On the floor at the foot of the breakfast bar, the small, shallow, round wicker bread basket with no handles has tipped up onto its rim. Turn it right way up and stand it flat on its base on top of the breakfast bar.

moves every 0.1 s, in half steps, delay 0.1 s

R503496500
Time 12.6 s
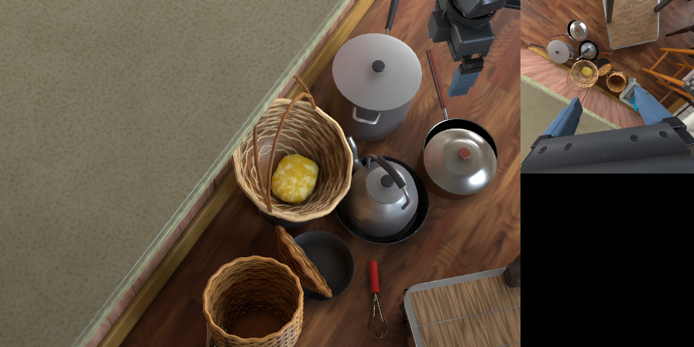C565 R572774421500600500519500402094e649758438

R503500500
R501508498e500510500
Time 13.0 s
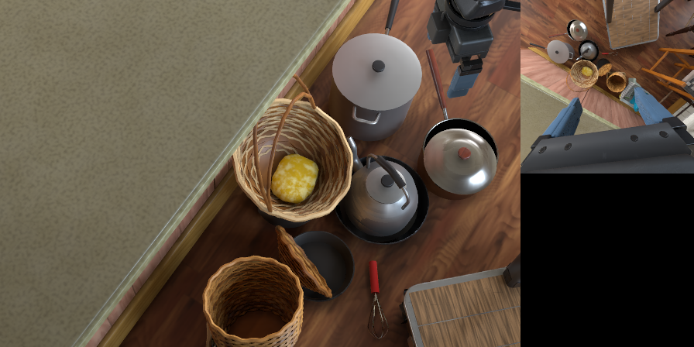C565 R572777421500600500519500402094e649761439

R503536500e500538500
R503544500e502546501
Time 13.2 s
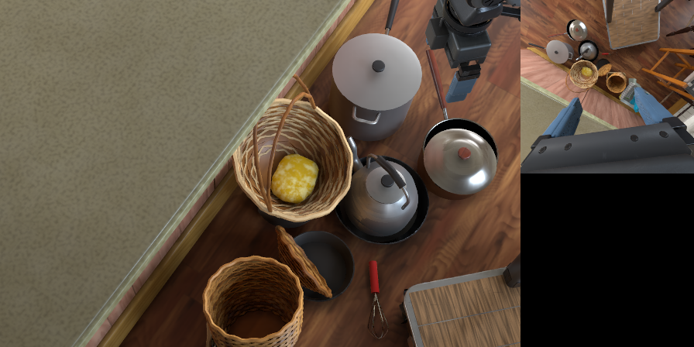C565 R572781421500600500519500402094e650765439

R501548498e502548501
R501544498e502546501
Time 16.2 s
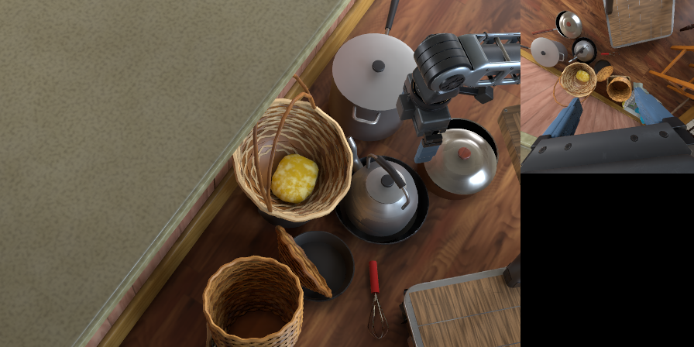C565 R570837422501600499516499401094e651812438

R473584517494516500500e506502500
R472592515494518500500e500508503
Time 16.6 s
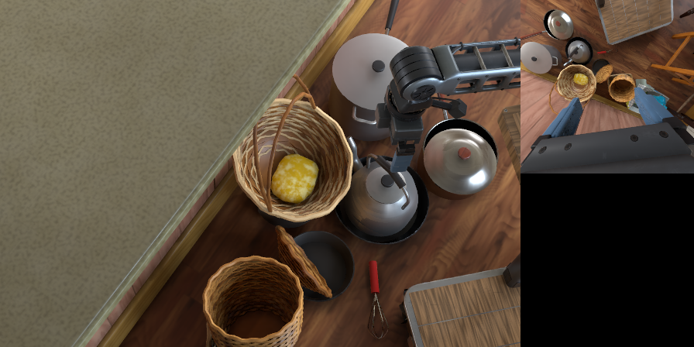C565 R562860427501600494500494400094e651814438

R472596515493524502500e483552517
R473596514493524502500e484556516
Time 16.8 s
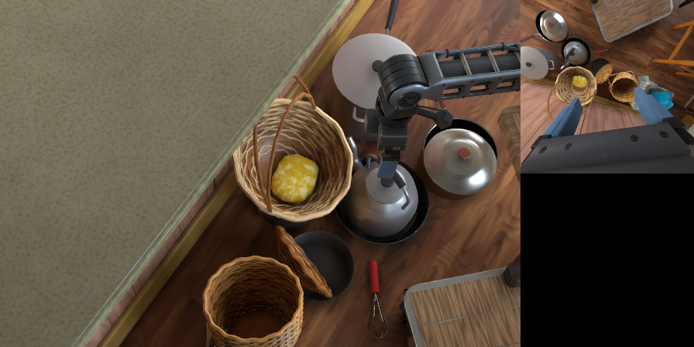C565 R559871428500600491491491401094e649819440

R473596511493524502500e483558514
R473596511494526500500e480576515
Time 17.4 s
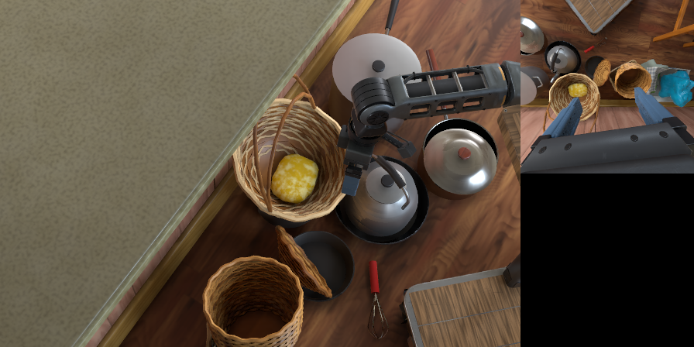C565 R551901432495599484464484408094e643843444

R476598506496530502500e486560498
R478596508496528502484e487560497
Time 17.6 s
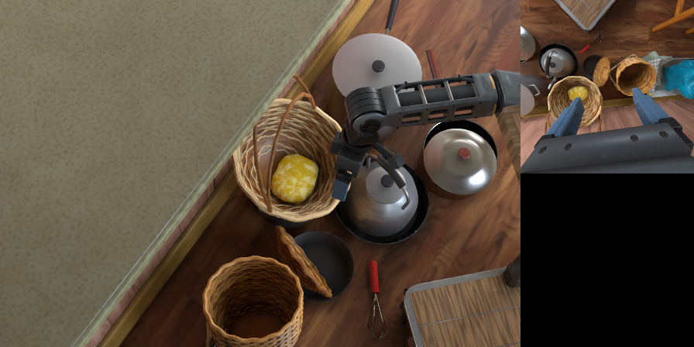C565 R548912433493598483454482413079e642849444

R478598505496528502500e487566494
R478598505496528502493e484566491
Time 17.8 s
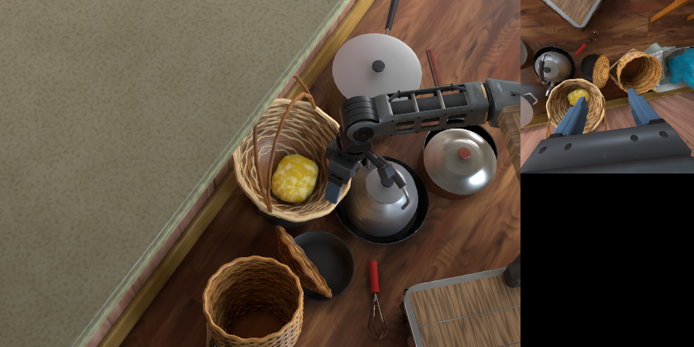C565 R546923434491598482445480419072e640856443

R478598505496526502500e483566489
R479598503496526502492e485564487
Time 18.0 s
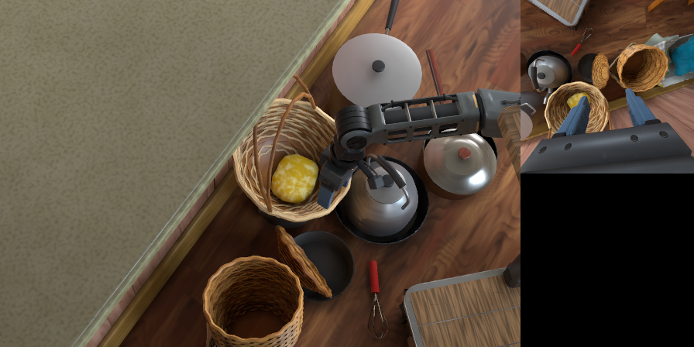C565 R543935434489598481437479425065e638863442

R479600500496526502500e482564485
R480598499499524502493e481562482
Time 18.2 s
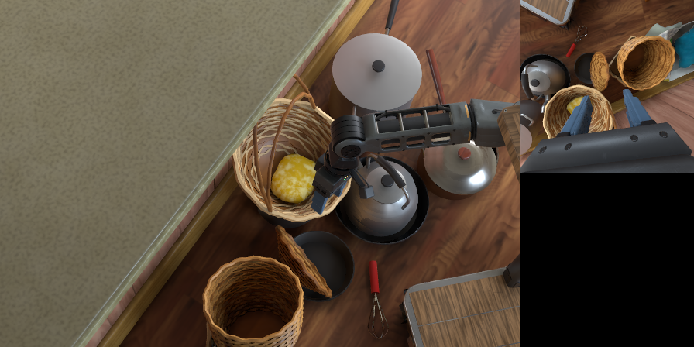C565 R541946434487597481430477432057e636871440

R481598497499522502500e480560480
R483598496499520502500
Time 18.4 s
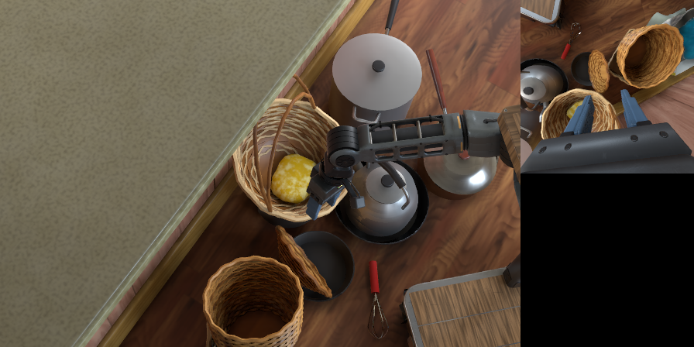C565 R538960434485597481423476440050e633877438

R481596495500518500500
R482598490500516500500
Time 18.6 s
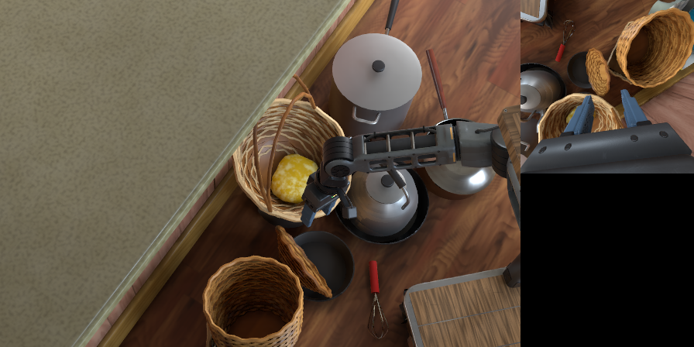C565 R536969434484597481420476444050e630884435

R485588490500512500500e468548476
R488576490500508500500
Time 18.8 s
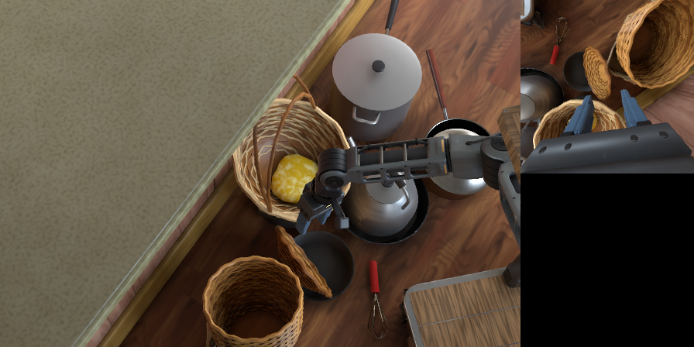C565 R534979433484597482418476448050e627890432

R491558492
R492540494
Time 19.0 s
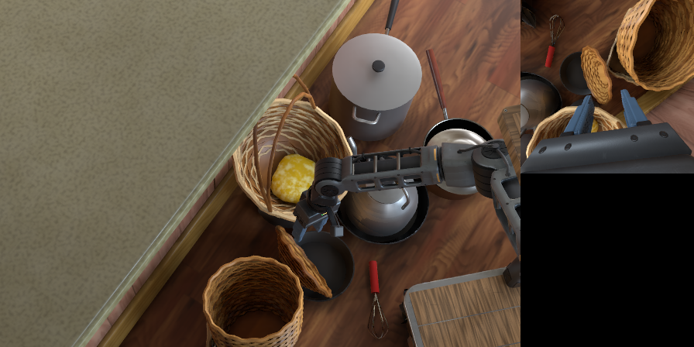C565 R533988432483597482417476450050e624894430

R495520496
hold
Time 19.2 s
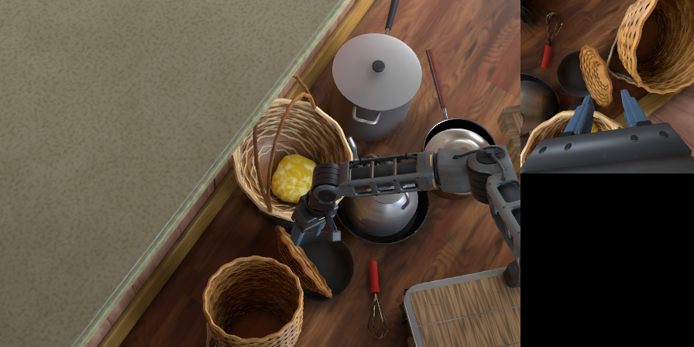C565 R533989431483597482417476449050e623895429

R501496498500500500500
hold
hold
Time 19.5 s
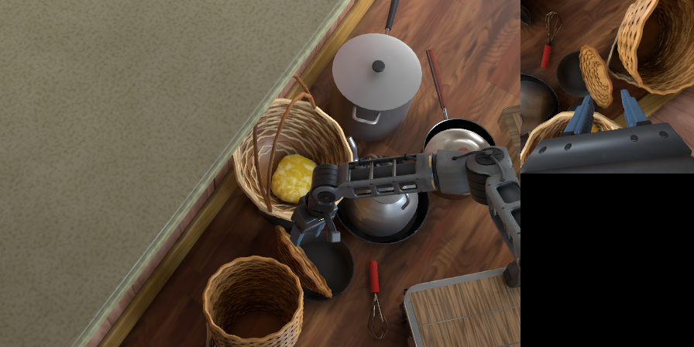C565 R533989431484597482417476449050e623895429

hold
R502494501
R502492501
hold
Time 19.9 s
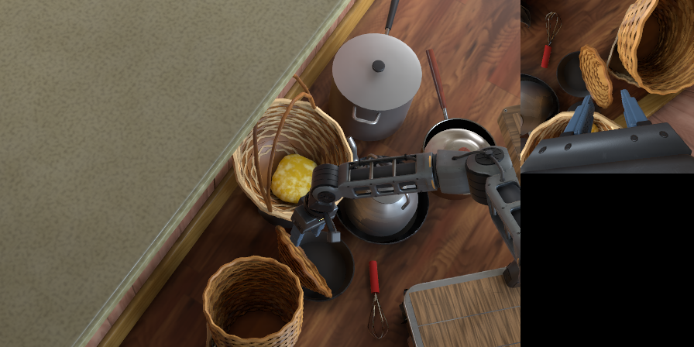C565 R533989431483597482417476449050e623895429

hold
hold
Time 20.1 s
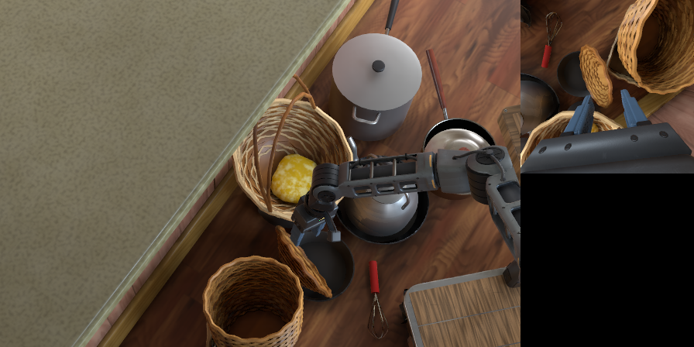C565 R533989431483597482417476449050e623895429

R498512496500500500494
R494530495
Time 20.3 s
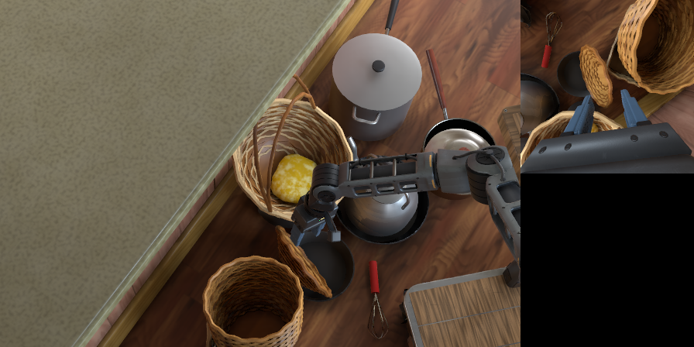C565 R533990431484597482417477450050e623896429

R492550494
R490560494e467528477
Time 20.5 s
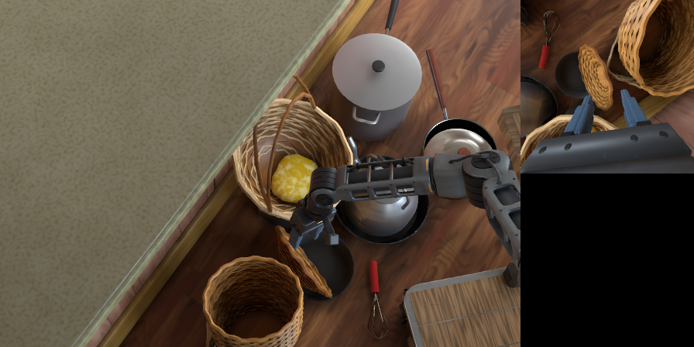C565 R531998430484597481417476450049e620899426

R488570490e462530473
R488570490500498503500e460534469
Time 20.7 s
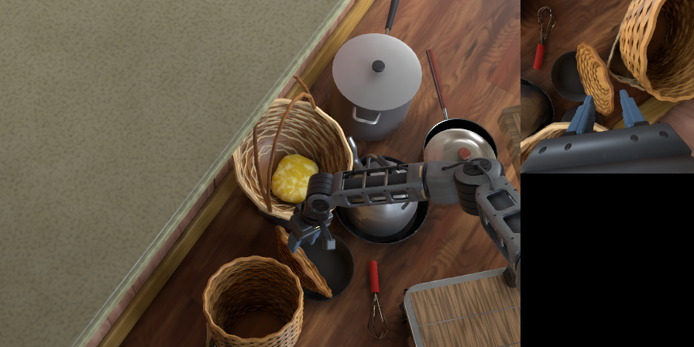C565 R530999430484597482417476450044e616902424

R489564491
R491552492
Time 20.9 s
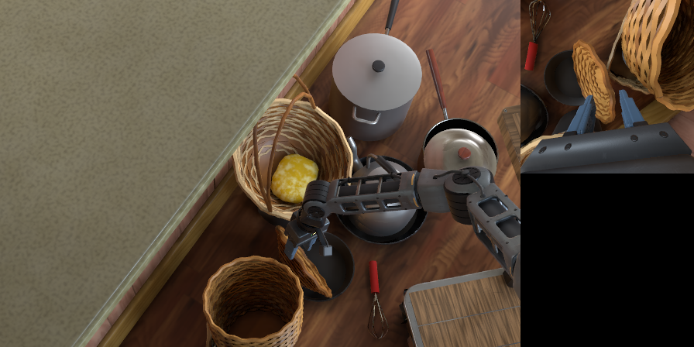C565 R529999429483597481418475449044e612906420

R494540492
R495532493
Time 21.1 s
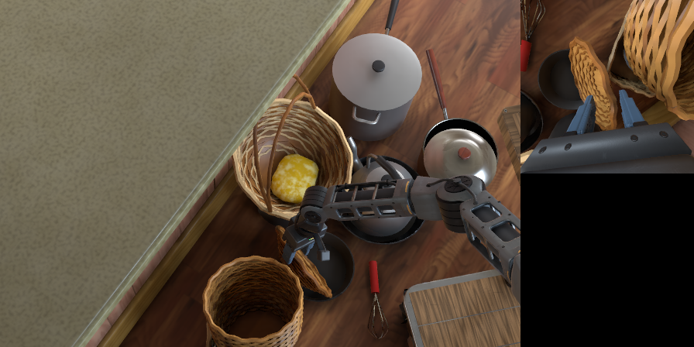C565 R528999428483597481418475449044e609908417

R498516496
hold
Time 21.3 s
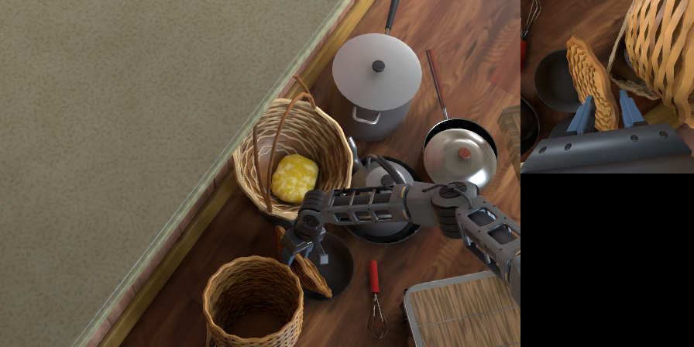C565 R528999427483597481418475449044e607910415

R499496502
R500496500500500500460
R500496500500500500460
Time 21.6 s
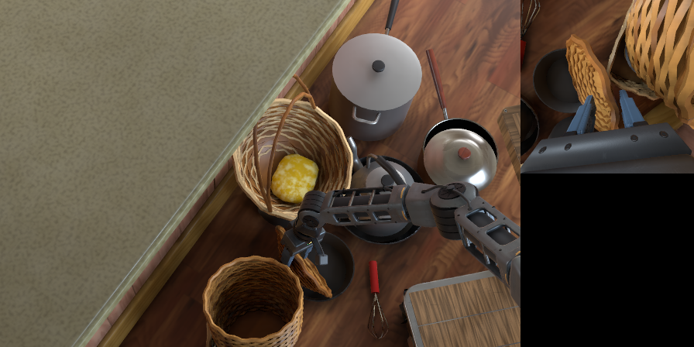C565 R527999427483597481418475449044e607909415

R500496500500500500460
hold
hold
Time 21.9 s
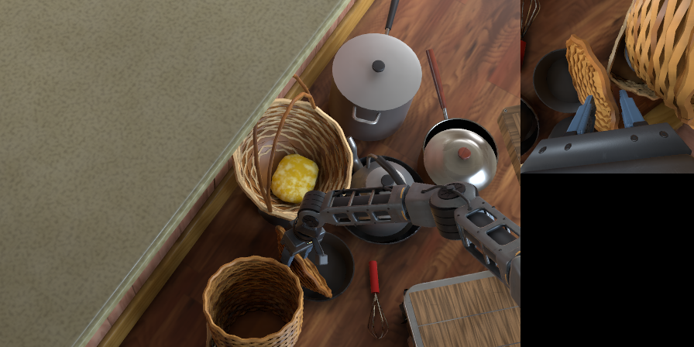C565 R527999427483597481418476449036e607909415

R500496500500500500464
hold
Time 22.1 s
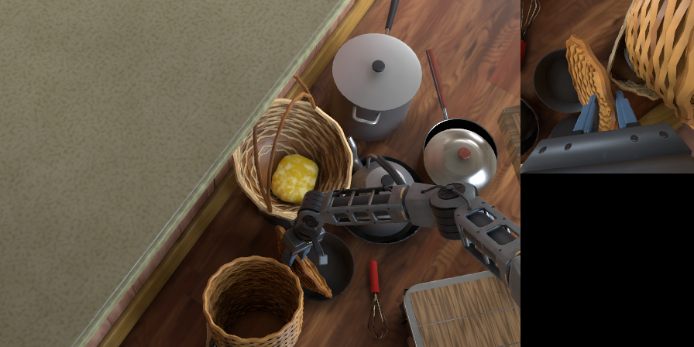C565 R527999427483597481418475449022e607909415

hold
hold
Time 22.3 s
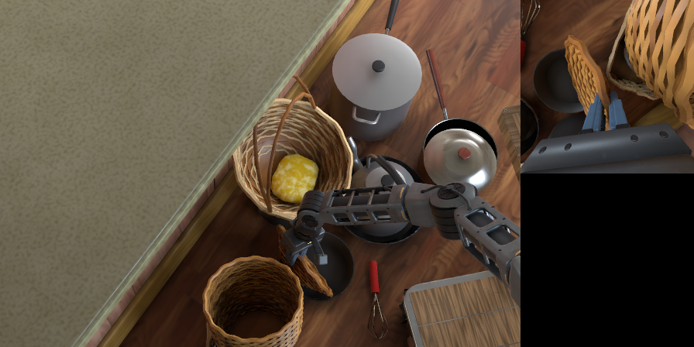C565 R527999427483597481418476449011e607909415

hold
R501494498
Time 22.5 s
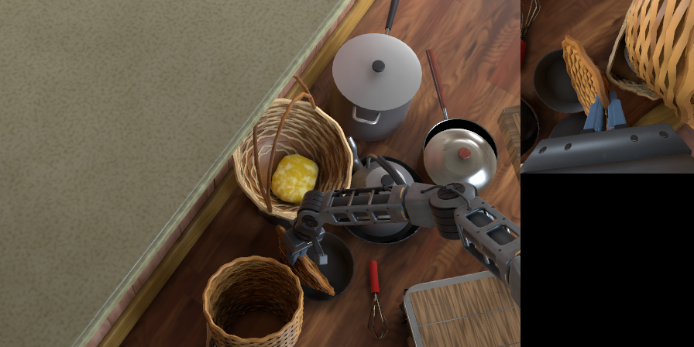C565 R527999427483597481418476449011e607909415

R509486492
R517476483
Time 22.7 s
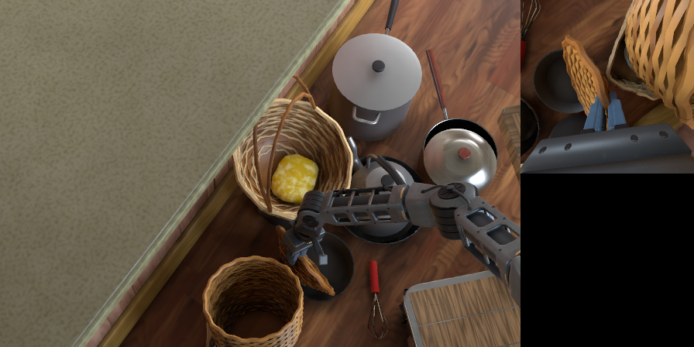C565 R528999427483597481418476449011e608909416

R522470477
R526464475e546484523
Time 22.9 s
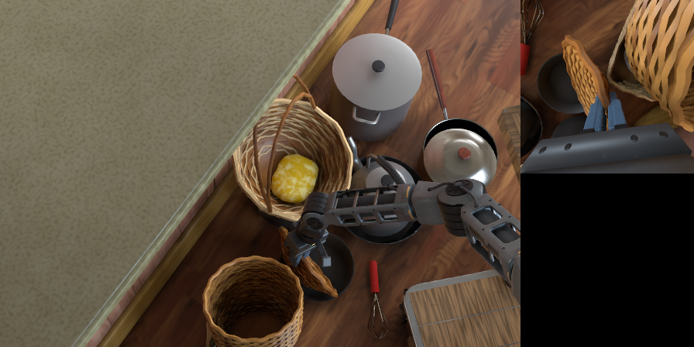C565 R530999424483597482418476449011e613909418

R530458470500500500500
R531454466
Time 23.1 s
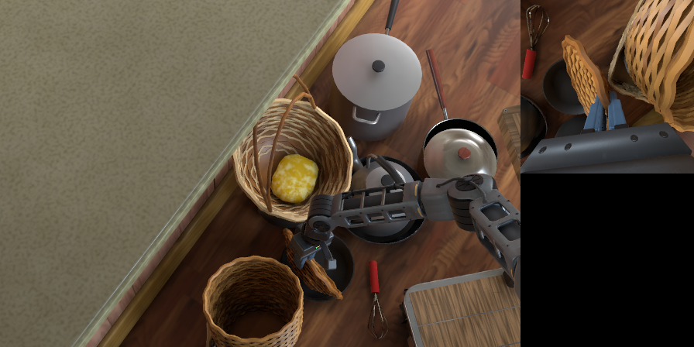C565 R535999420483597482418476449011e619906420

R534448463
R536442460
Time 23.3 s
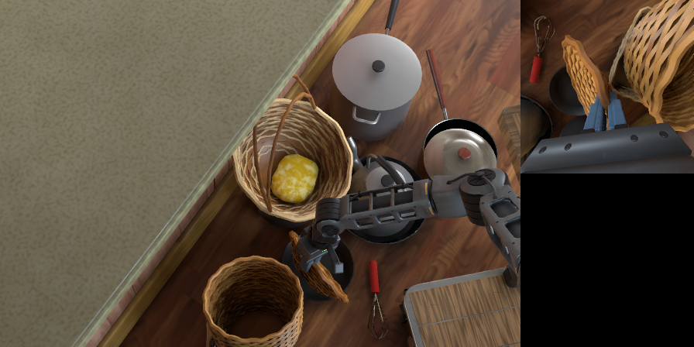C565 R538999416483597482417476449011e625905422

R539432457e557474519
R540426455e554470519
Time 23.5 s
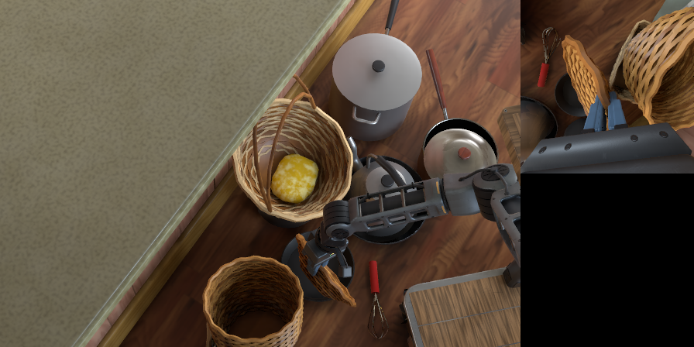C565 R541999412483597482417476449011e632902424

R540418455e554468519
R539412454e551468517
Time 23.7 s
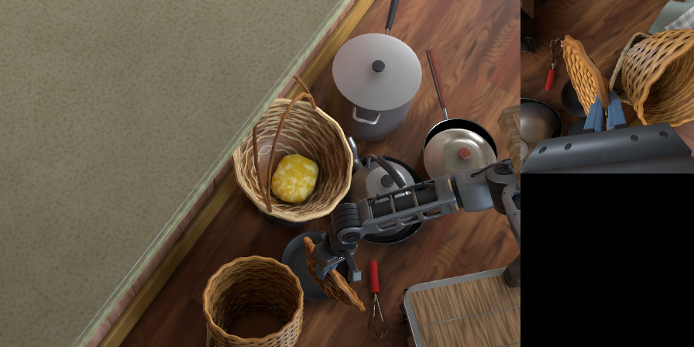C565 R546991408483597482418476449011e638899426

R534406456e544466516
R529404462e537464515
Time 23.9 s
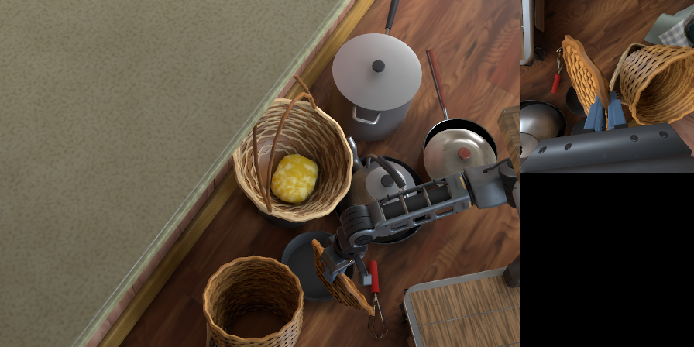C565 R551978401483597482417476449011e643895428

R526406469e523450525
R521412475e514446527
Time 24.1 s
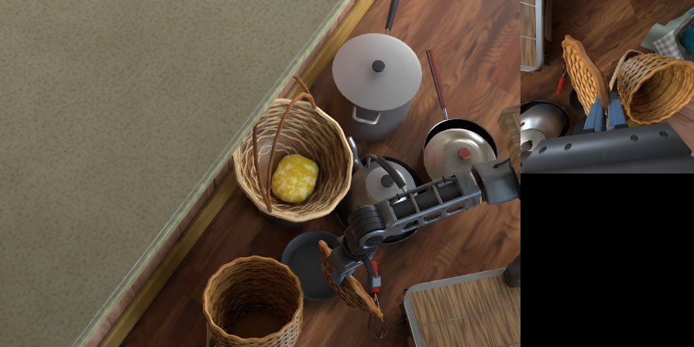C565 R552971399483597482417476449011e646890430

R515424482e512458520
R509442489e508474512
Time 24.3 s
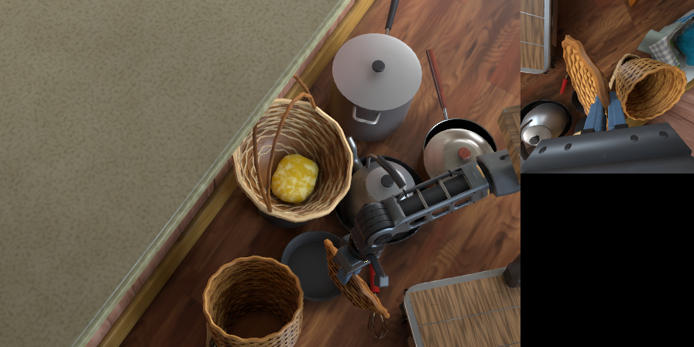C565 R555961396483597482417476449011e648885433

R502466494e502486507
Re500494503
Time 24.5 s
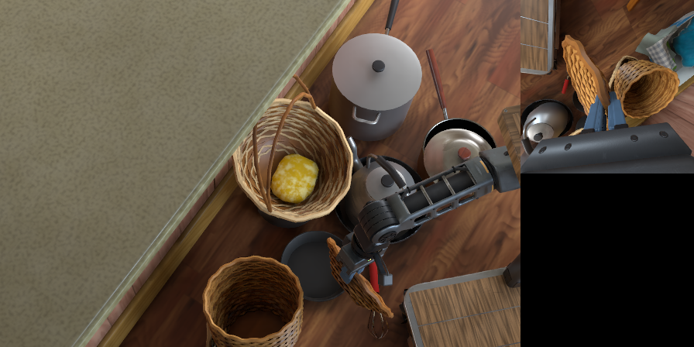C565 R555959396483597482418476449011e648884433

hold
hold
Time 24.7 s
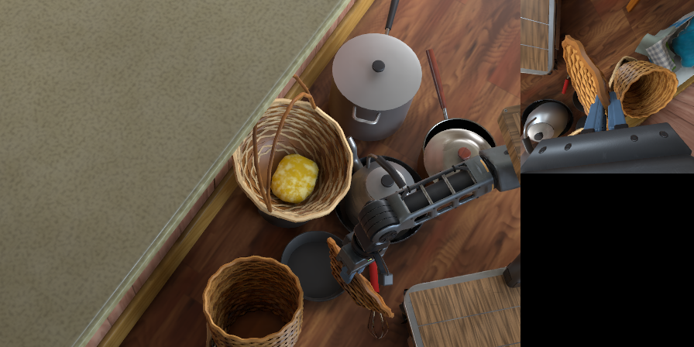C565 R555959396483597481418476449011e648884433

hold
hold
R496478489
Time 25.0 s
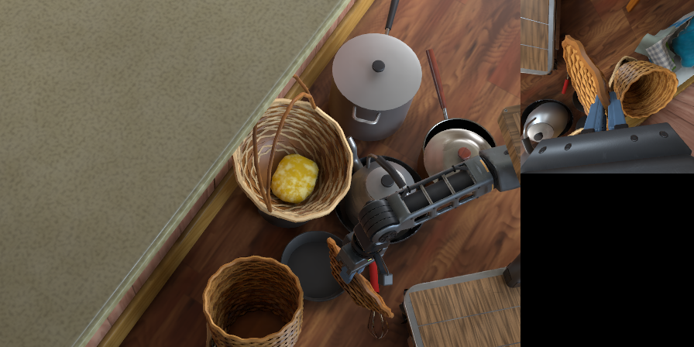C565 R554959396483597481417476449011e648884433

R492458475
R487438463501500498500
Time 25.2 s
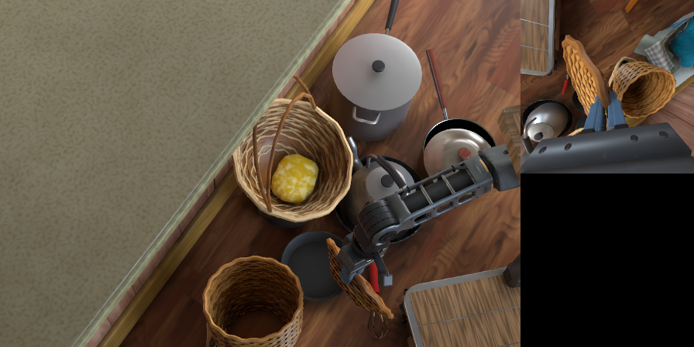C565 R554955394483597482418476449011e647883434

R483424455503500497500
R481408448505494494500e433464524
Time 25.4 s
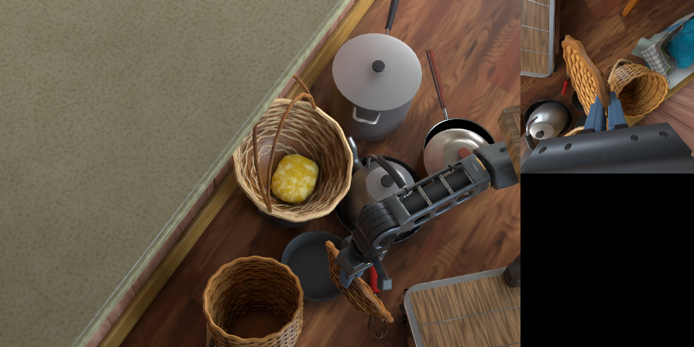C565 R551945387485597483417478448011e642881436

R481396445506486492500e413446529
R484394447508470491500
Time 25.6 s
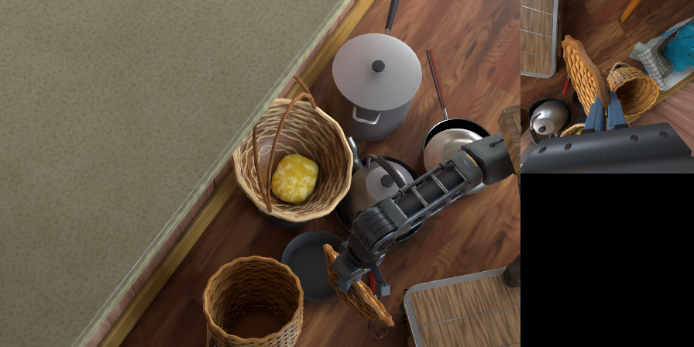C565 R549933381489598485421482442011e632875439

R488404456508458491500
R490410463509452492500
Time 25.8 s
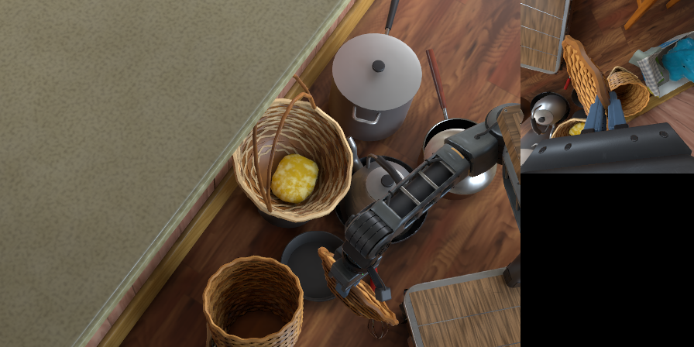C565 R548925378494599486428486432011e622867441

R493418468508452494500
R493424474509452495500e426428501
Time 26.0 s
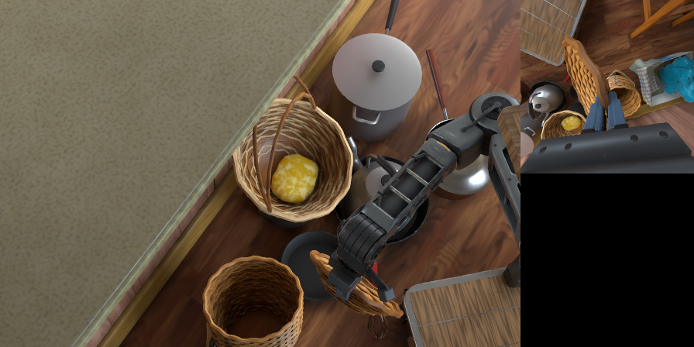C565 R547917374499599489441490419011e613860442

R494426476509450495500
R494430479511452496500
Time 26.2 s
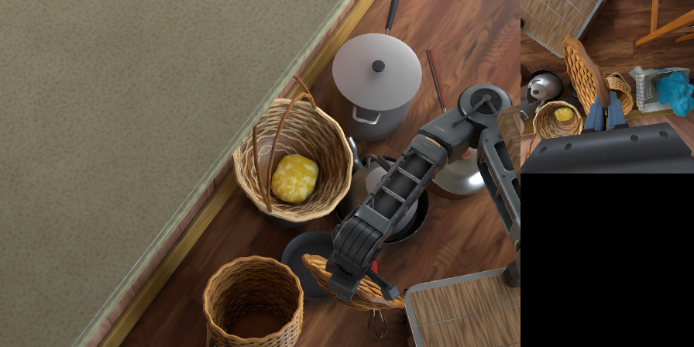C565 R546907371503600494462496408011e605852441

R494432482511452496500
R493434484510452498500
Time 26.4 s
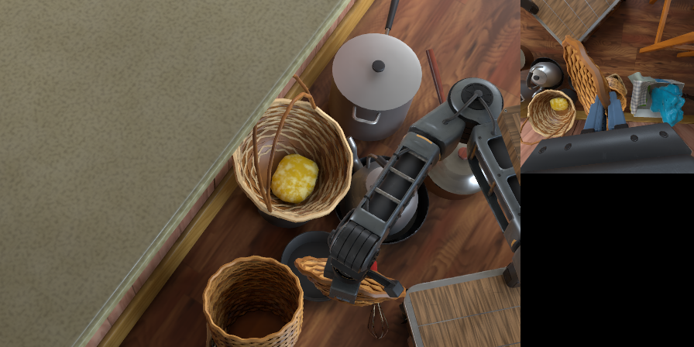C565 R545901369505600498475499403011e599846440

R493436486511452499500
R493436489512452502500
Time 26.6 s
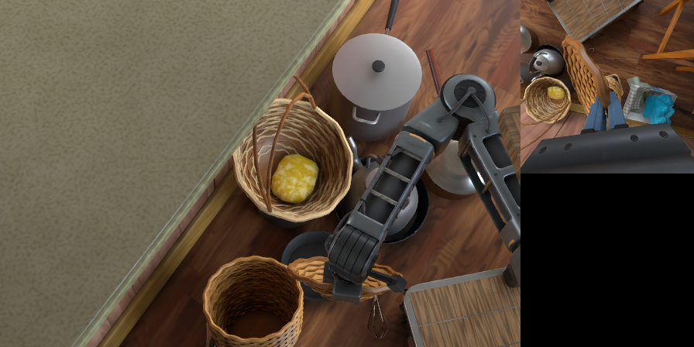C565 R544895368505600502493503400011e594840439

R493436489512452502500
R493438489510454501500e470446483
